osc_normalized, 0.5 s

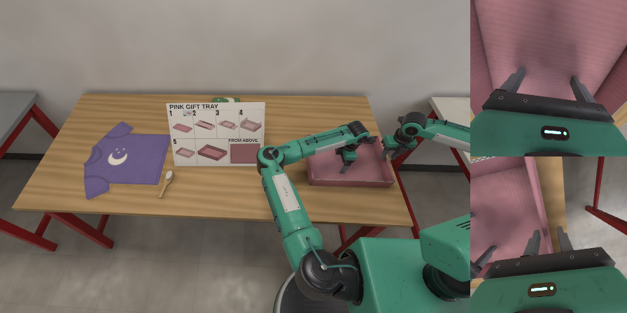R 596 -169 869, 0 -1 -100, -1 -100 1, 36. L 600 19 815, 0 -1 -100, -100 0 0, 96. Base. Camera -63 437 1777, 58 6 -81, 5 -100 -4

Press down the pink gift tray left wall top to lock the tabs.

[0.003, -0.004, -0.221, 0.000, 0.000, 0.000, 0.35, 0.000, 0.000, 0.000, 0.000, 0.000, 0.000, -0.74, 0.000, 0.000, 0.000]
